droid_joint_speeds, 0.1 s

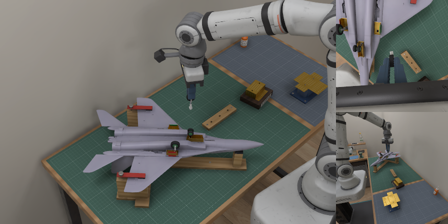R joints -29 8 107 -1 66 -34, 445 212 212, -1 -2 -100, 90 -44 0, 8. Torso joints 397. Camera -315 817 1131, 57 -40 -72, -57 -82 0

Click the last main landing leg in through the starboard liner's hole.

[-0.31, 0.10, -0.12, -0.04, 0.00, 0.78, 1.00, 0.000]
